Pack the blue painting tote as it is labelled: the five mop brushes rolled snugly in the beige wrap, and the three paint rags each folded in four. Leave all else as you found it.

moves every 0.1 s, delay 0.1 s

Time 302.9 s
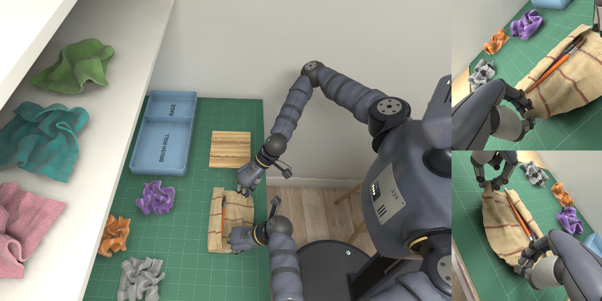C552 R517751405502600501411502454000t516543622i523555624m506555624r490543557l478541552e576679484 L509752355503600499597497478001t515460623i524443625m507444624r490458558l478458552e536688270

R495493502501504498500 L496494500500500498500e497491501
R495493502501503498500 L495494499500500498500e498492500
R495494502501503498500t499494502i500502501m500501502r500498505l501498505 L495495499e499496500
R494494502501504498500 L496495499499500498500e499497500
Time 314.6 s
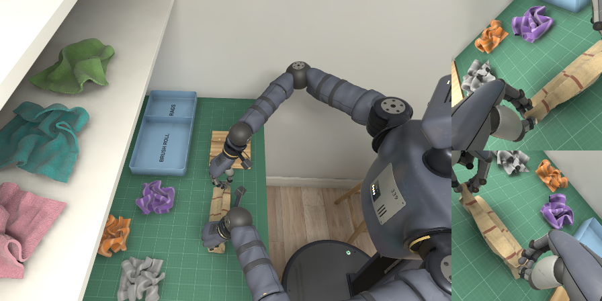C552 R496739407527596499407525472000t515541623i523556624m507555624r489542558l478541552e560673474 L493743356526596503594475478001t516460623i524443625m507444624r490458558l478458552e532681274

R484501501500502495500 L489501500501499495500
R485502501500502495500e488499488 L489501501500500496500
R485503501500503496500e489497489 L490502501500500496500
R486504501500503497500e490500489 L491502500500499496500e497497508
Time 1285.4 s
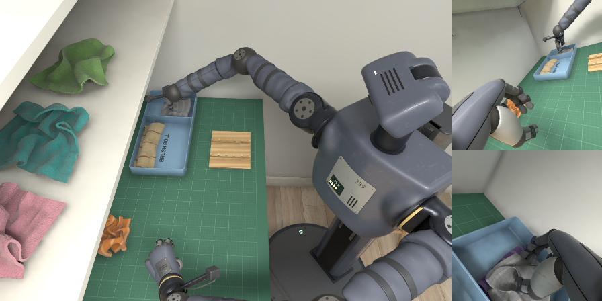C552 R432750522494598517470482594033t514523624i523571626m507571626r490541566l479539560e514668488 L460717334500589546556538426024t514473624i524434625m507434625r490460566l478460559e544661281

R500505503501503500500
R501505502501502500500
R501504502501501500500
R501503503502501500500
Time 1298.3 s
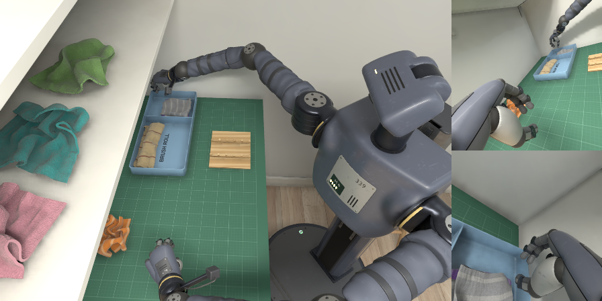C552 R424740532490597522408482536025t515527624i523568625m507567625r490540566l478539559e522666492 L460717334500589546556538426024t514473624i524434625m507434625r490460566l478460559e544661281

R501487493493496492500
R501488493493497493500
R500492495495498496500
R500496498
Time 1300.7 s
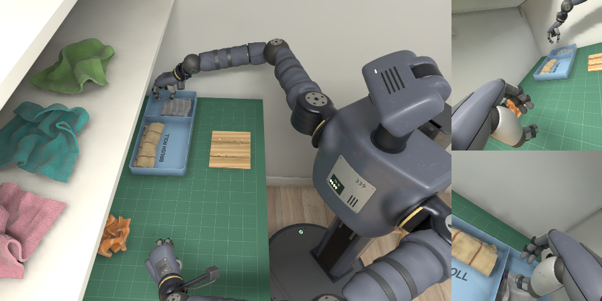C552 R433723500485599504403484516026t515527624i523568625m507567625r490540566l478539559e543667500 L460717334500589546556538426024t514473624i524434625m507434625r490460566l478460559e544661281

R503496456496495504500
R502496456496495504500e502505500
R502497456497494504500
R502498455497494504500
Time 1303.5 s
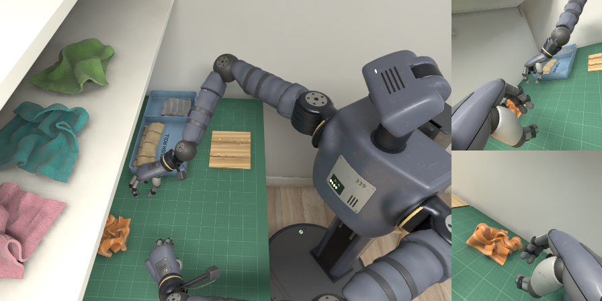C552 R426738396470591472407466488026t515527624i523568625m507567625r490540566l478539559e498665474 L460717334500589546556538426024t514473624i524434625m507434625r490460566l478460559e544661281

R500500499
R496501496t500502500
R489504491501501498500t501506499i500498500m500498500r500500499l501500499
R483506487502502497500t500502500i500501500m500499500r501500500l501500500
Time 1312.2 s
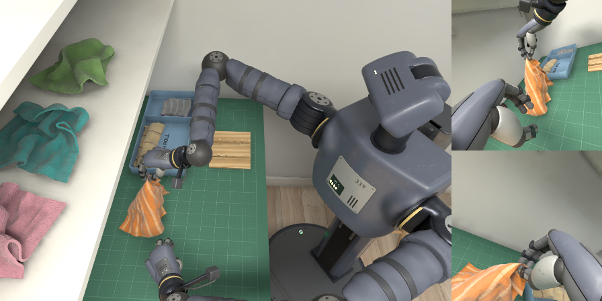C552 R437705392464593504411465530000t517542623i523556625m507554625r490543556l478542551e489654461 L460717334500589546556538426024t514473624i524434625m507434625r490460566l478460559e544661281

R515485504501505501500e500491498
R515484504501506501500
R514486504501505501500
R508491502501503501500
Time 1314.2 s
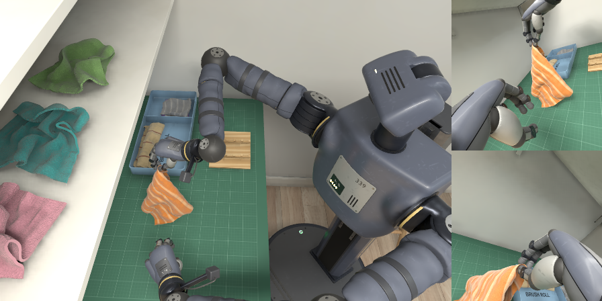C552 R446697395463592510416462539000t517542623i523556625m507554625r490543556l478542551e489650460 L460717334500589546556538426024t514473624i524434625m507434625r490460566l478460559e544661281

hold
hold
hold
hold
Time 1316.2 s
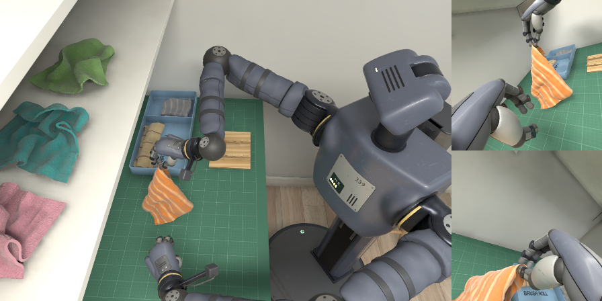C552 R446697397463592510416462540000t517542623i523556625m507554625r490543556l478542551e491649461 L459717336501589546555538425024t514473624i524434625m507434625r490460566l478460559e543660281

R498499488500498500500 L503500489500498500500 B499500486
R498500487499498500500 L504499488500498500500 B499500485
R498500485499497500500 L503500486500497500500 B498500484
R498500484500497500500 L503500484500497500500 B498500482
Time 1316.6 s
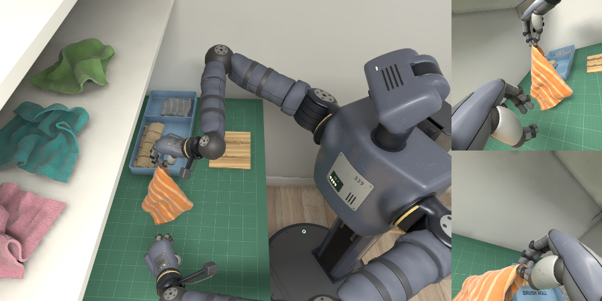C552 R446696398463592510417462541000t517542623i523556625m507554625r490543556l478542551e492649462 L459717337502589546554538425024t514473624i524434625m507434625r490460566l478460559e541660280

R497500483500497500500e494495486 L504500484500497500500 B499500481
R497500481500496500500 L505500483500497500500 B499500480
R496499480500496500500 L504500481500497500500 B498500479
R496500479500496500500 L504499480500496500500 B498500479
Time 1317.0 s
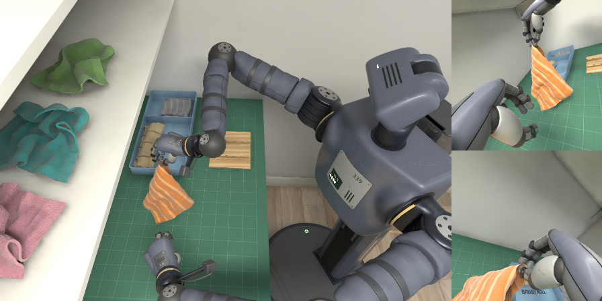C552 R446697400463592510417462541000t517542623i523556625m507554625r490543556l478542551e495647463 L458717339502589546554538424024t514473624i524434625m507434625r490460566l478460559e539659278

R497500477500496500500 L505499479500496500500 B498500478
R497499476500496501500 L506500478500496500500 B498500477
R496499476500496500500e493495483 L505501478500496500500 B498500476
R496500476500496500500 L505500477500496500500 B498500476
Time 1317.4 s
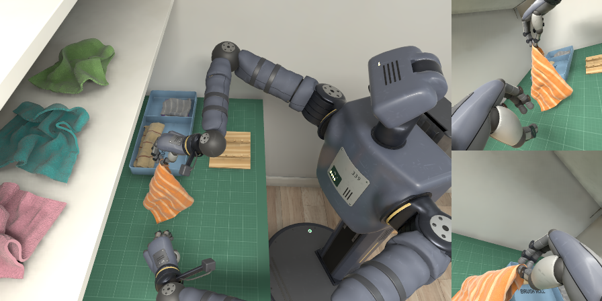C552 R447697401463592511418462542000t517542623i523556625m507554625r490543556l478542551e498647463 L458717340502589546553538424024t514473624i524434625m507434625r490460566l478460559e538658276

R496500475500495500500 L506499477500496500500 B498500476
R496500473499495500500 L506499475500495500500 B498500476
R496499473500495500500 L506500475500495500500 B498500476
R495500474500495500500 L506500475500495500500 B498500475
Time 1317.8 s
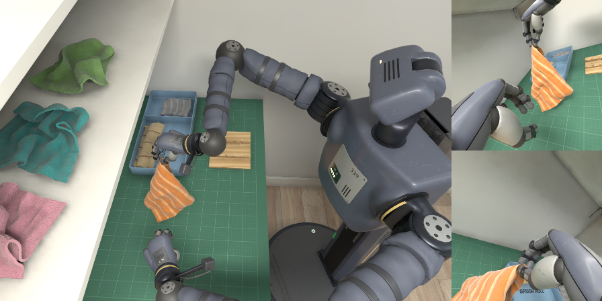C552 R447697402464592511418463543000t517542623i523556625m507554625r490543556l478542551e501646463 L458717340502589546553538424024t514473624i524434625m507434625r490460566l478460559e536656274

R495500474500495501500e493497481 L505500476500495500500 B498500475
R496500474500495501500e493497480 L505500476500495500500 B498500475
R496499473500495500500e493498480 L506500475500496500500 B498500476
R495500473499495500500e493501481 L506500474500496500500 B498500476
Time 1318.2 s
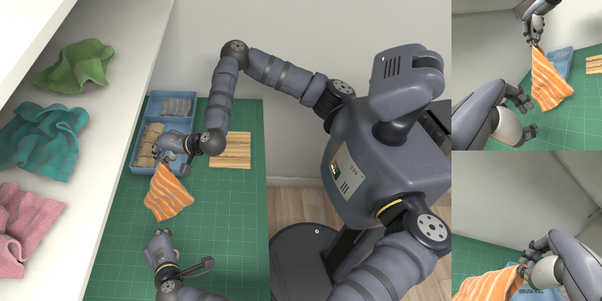C552 R447697402463592512418462542000t517542623i523556625m507554625r490543556l478542551e505645463 L458717341502589546553538424024t514473624i524434625m507434625r490460566l478460559e534655272

R496500473499495500500e493501480 L506500475500495500500 B498500477
R496500474500495500500e494499482 L506500476500495499500 B498500477
R496499475500495500500 L506500476500496499500 B499500478
R496499476500496500500 L505500477500496500500 B499500479
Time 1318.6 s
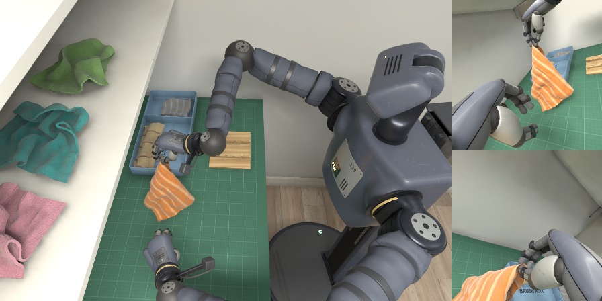C552 R447697402463592511418462542000t517542623i523556625m507554625r490543556l478542551e508645462 L458717341502589546553538424024t514473624i524434625m507434625r490460566l478460559e534654270

R495500476500496500500 L504500477499496500500 B498500480
R496500476500496500500 L505500478500496500500 B498500480
R497499477500496501500 L506499480500496500500 B498500481
R497500479500496501500e496499485 L505499481500496500500 B499500482
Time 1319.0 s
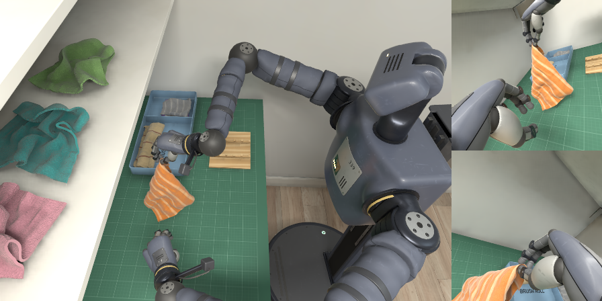C552 R447697401464592511418462542000t517542623i523556625m507554625r490543556l478542551e511646461 L458717340502589546553538424024t514473624i524434625m507434625r490460566l478460559e533654268

R497500480500496500500e496499485 L504500481500496500500 B499500483
R496500481499496500500e496500486 L504500482500497500500 B499500484
R497500482499497500500 L504500483500497500500 B499500486
R498499483500497500500 L504500483500497500500 B499500488
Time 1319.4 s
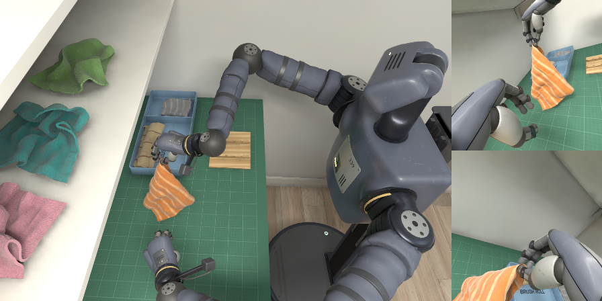C552 R446697401463592511417462542000t517542623i523556625m507554625r490543556l478542551e514646459 L458717340502589546553538424024t514473624i524434625m507434625r490460566l478460559e532653267

R498499483500497500500 L504500485500497500500 B499500489
R498500485500497500500 L504500487500498500500 B499500490
R498500488 L503500488500498500500 B499500491
R498500490500498500500 L503499490500498500500 B499500493
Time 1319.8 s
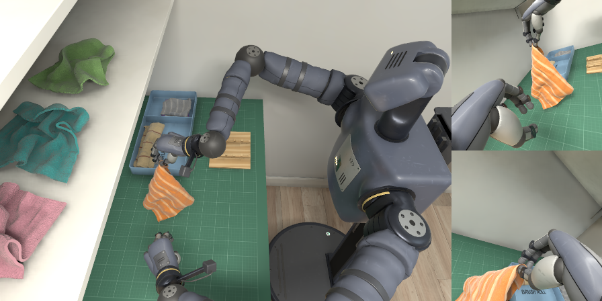C552 R447696399463592510417462541000t517542623i523556625m507554625r490543556l478542551e516646458 L458717338502589546554538425024t514473624i524434625m507434625r490460566l478460559e533653265

R499500491500498500500 L502499492500498500500 B500500495
R500500492 L502500493 B500500497
R499500493500499500500 L502500494500499500500 B500500498
R499500495 L502500495
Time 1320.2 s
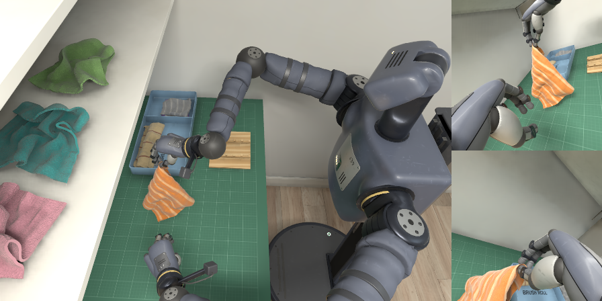C552 R446696398463592510417462541000t517542623i523556625m507554625r490543556l478542551e516647456 L459717337501589546554538425024t514473624i524434625m507434625r490460566l478460559e534653264

R500499497500499500500 L501500497
R501500498 L501500498
L501500499500499500500
R500500499
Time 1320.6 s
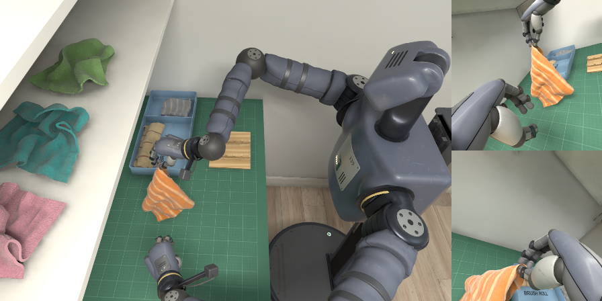C552 R446696396463592510416462540000t517542623i523556625m507554625r490543556l478542551e516647455 L459717336501589546555538425024t514473624i524434625m507434625r490460566l478460559e535653263

hold
hold
hold
hold
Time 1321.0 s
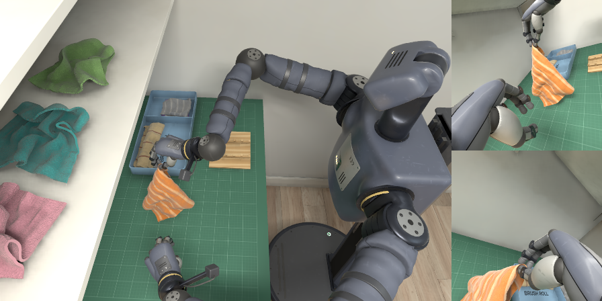C552 R446697396463592510416462540000t517542623i523556625m507554625r490543556l478542551e516647455 L459717336500589546555538426024t514473624i524434625m507434625r490460566l478460559e535653263

hold
hold
hold
hold
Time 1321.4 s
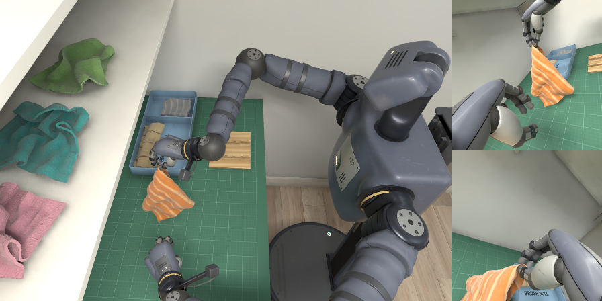C552 R446697396463592510416463540000t517542623i523556625m507554625r490543556l478542551e516647455 L459717336500589546555538426024t514473624i524434625m507434625r490460566l478460559e535653263

hold
hold
hold
hold
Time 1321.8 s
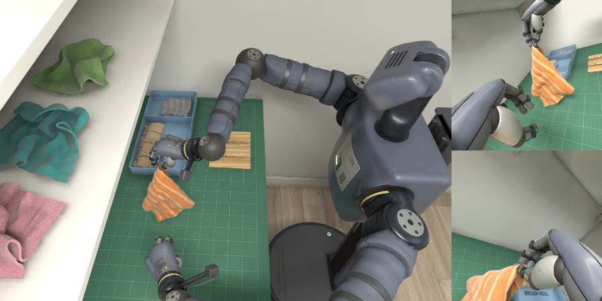C552 R446697396463592510416463540000t517542623i523556625m507554625r490543556l478542551e516647455 L459717336500589546555538426024t514473624i524434625m507434625r490460566l478460559e535653263

hold
hold
R501500499500502500500 L504500503502494496500
R502501498500504499500 L508500507503487493500e509502492
R502501497500505499500 L509499508504485492500e510499492
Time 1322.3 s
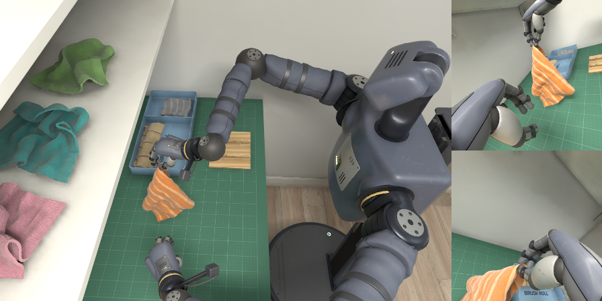C552 R446697396463592510417463541000t517542623i523556625m507554625r490543556l478542551e516647455 L460717336501588547559537428024t514473624i524434625m507434625r490460566l478460559e536653263

R502500498500505499500 L510499508504485492500e509494494
R502500498500505499500 L509500508504485492500
R501501498499505499500 L509500509503485492500
R501501498499505500500 L509500508503485491500
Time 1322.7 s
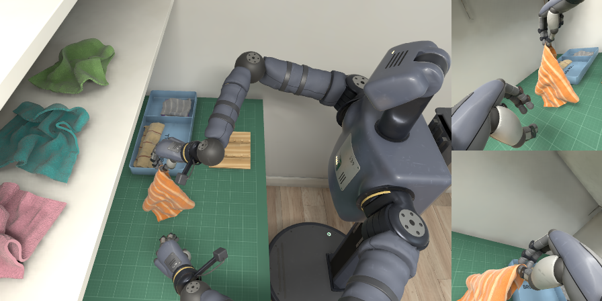C552 R447697395466593513419464547000t517542623i523556625m507554625r490543556l478542551e515648451 L464717340500585552577533446024t514473624i524434625m507434625r490460566l478460559e540652260

R502501498500505500500 L510499509504485491500
R502500498500505499500 L510500509504485492500
R501500498500504499500 L509500508504485492500
R501501498500505499500 L509500508504486492500
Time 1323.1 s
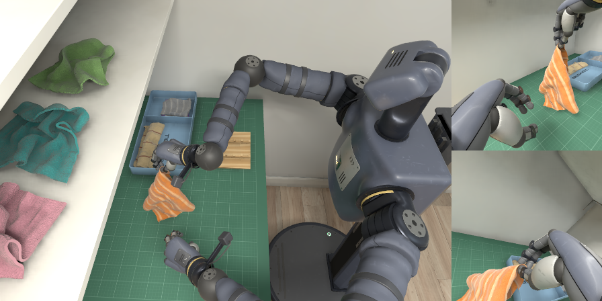C552 R448697394468594515423465553000t517542623i523556625m507554625r490543556l478542551e514648447 L468717344499582557591524467024t514473624i524434625m507434625r490460566l478460559e541646260

R501502498500505499500 L509500509503486492500
R502501498500505499500 L509500509503485491500
R502501498500505499500 L508500509504485491500e497496504
R502501498499505499500 L507499509504485492500e498502501
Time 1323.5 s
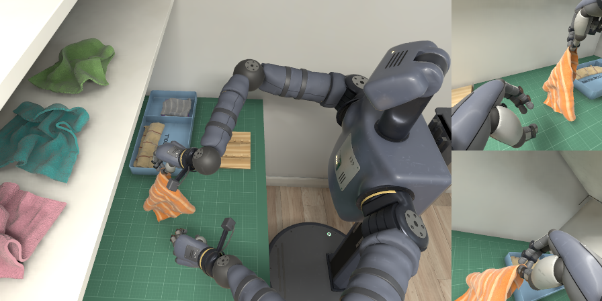C552 R448698393470594517426466559000t517542623i523556625m507554625r490543556l478542551e514649444 L471717347496579561599513489024t514473624i524434625m507434625r490460566l478460559e540641262

R501501498499504500500 L507500510504486492500e496507501
R501500498500504500500 L507499511505486495500e497516497
R501501499500505499500 L507500512506486499500e497527495
R502501498500505499500 L506499512507486503500e497534495
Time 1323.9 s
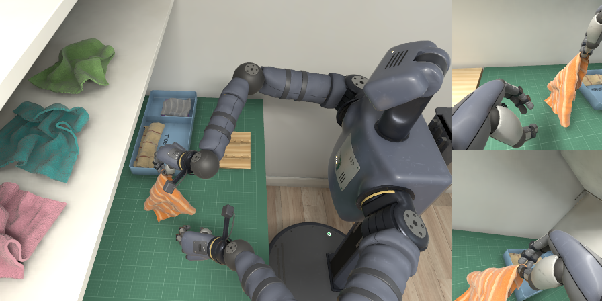C552 R449698393472594518430467564000t517542623i523556625m507554625r490543556l478542551e514650440 L474716352490576564599502512024t514473624i524434625m507434625r490460566l478460559e539645262

R502501497500505499500 L504499513508485505500e493536500
R502501497499505499500 L503499514508485506500e490534503
R501502498499504500500 L502498516508486506500e486533509
R501502499500504500500e501502497 L501498516508486506500e484532514
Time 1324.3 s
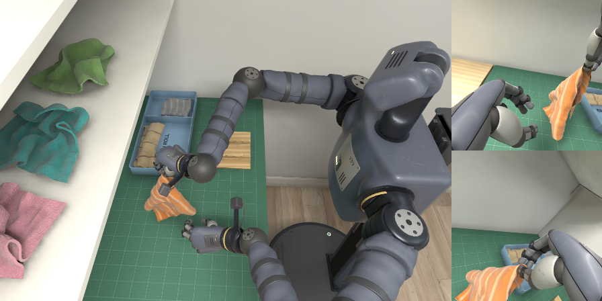C552 R450699391475595519435469569000t517542623i523556625m507554625r490543556l478542551e513651437 L476716358472567568594505534024t514473624i524434625m507434625r490460566l478460559e536659262

R501502499500505499500e499506493 L501499516508485506500e481532518
R501501498500505499500 L502499516508485507500t501495499i499502500m500502499l501500500e482535521
R502502498500505499500 L502499517509486506500t501500500i500499500m499500500e483536525
R502501498499504499500 L501498517509486506500t501495499i499502499m500502499e485537528
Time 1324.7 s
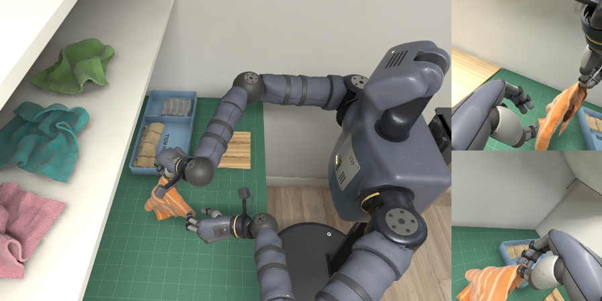C552 R450700391477595521439470573000t517542623i523556625m507554625r490543556l478542551e513653434 L476715364451556567584508554023t515472624i524434625m507434625r490460566l478460559e529673269

R502501498499504500500 L501498516508485506500t500502501i500500501m500499501e487538531
R502502498500505500500 L501499517508485506500i500500501e489539534
R502502498500505499500 L501499517508486506500i500498501e492538536
R501502498499505499500 L501499516508486506500i500501500e496538537
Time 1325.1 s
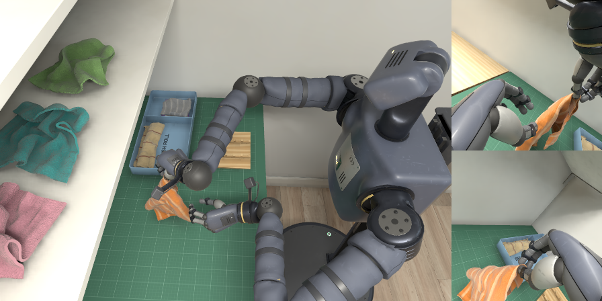C552 R451701390479595521444471578000t517542623i523556625m507554625r490543556l478542551e513654430 L475713371433542561569507572022t515471624i523434626m506434625r490460566l479460559e523689282

R501501498499504499500 L501499517508485506500e499537539
R502501498500504499500 L501499518508485506500e501535541
R502501499500504500500 L501499517508486506500t500499500e503530539
R501501499500503500500 L501500510505492504500e504519524
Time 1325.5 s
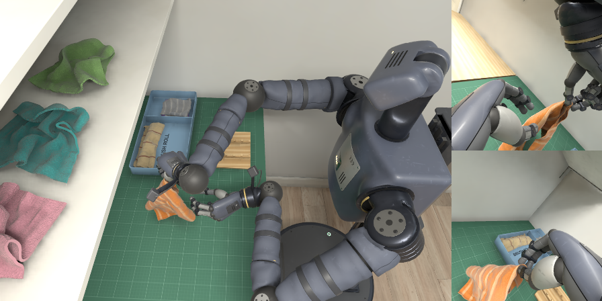C552 R452701389482596522449472582000t517542623i523556625m507554625r490543556l478542551e513655427 L475712378418529549552502586023t515472625i523435626m506434626r490460566l479460559e522705299

hold
hold
L500499499500500500500
hold
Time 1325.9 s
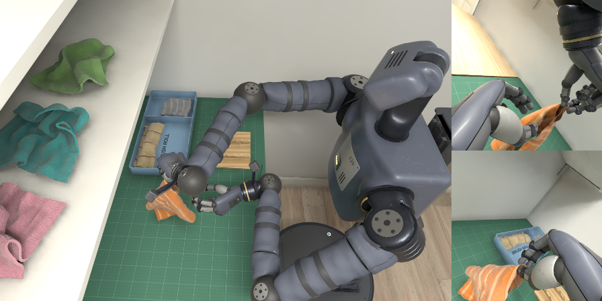C552 R452702389483596522452472583000t517542623i523556625m507554625r490543556l478542551e514656426 L475712380413524544545500589022t515472625i523435626m506434626r490460566l479460559e524710305

hold
hold
L501500501
hold
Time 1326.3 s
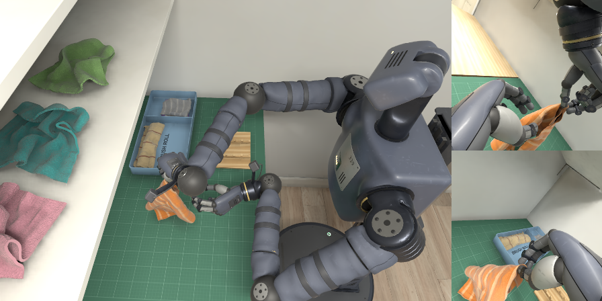C552 R452702389483596522451472583000t517542623i523556625m507554625r490543556l478542551e514656426 L475712380413524544545500589022t515472625i523435626m506434626r490460566l479460559e523710305

hold
hold
hold
L500500500
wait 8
R500493500
R500487501501499501500
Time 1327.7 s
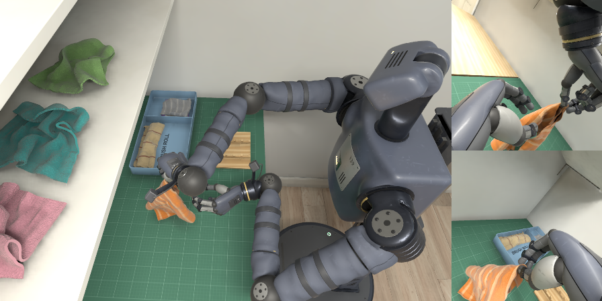C552 R452701389483596522451472583000t517542623i523556625m507554625r490543556l478542551e514656426 L475712381413524544545500589022t515472625i523435626m506434626r490460566l479460559e523710305

R500484501501498501500
R501485501501498501500
R501485501502499501500
R500485501502499501500
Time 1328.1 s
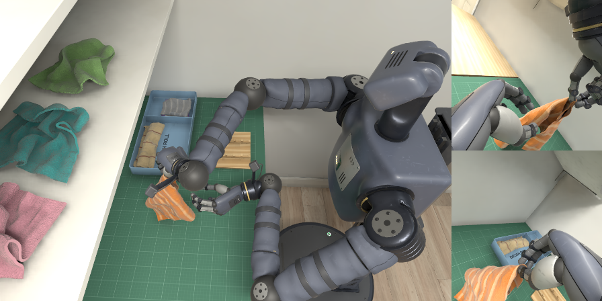C552 R452695389481595523450470581000t517542623i523556625m507554625r490543556l478542551e514652427 L475712381413524544545500589022t515472625i523435626m506434626r490460566l479460559e523710305

R500485500502498501500
R500485501
R500484501501499501500
R500485501501499501500
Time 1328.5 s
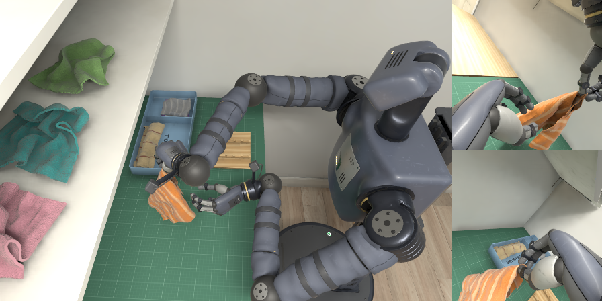C552 R452688390480595525449468580000t517542623i523556625m507554625r490543556l478542551e514649427 L475712381413524544545500589022t515472625i523435626m506434626r490460566l479460559e523710305

R501485501502498501500
R501485501502498501500
R500485501501499501500e503488501
R500485502501499501500
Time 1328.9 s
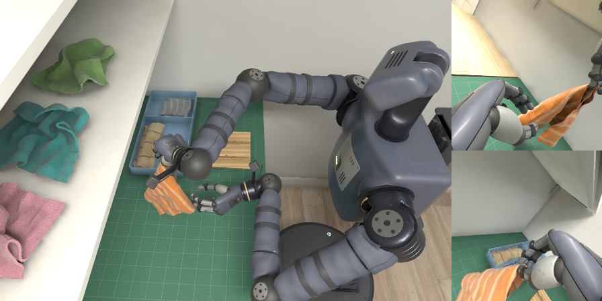C552 R452682390477594527447465577000t517542623i523556625m507554625r490543556l478542551e515646428 L475712381413524544545500589022t515472625i523435626m506434626r490460566l479460559e523710305

R500484501502499501500
R500486501502499501500
R500491501
hold
